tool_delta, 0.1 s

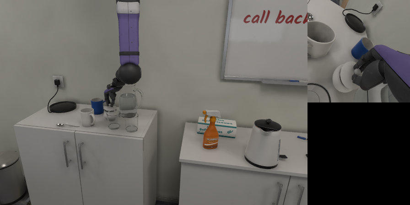R -265 503 1327, 0 100 0, -73 0 68, 12, tips 15 34 122, 23 61 122, 6 61 122, -8 28 64, -17 31 56. Base. Camera 607, 0 35 94, 100 -1 0

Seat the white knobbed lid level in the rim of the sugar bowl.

R499501507500500500488t501513495i500494499m501493497r500500499l501500501 B500500500
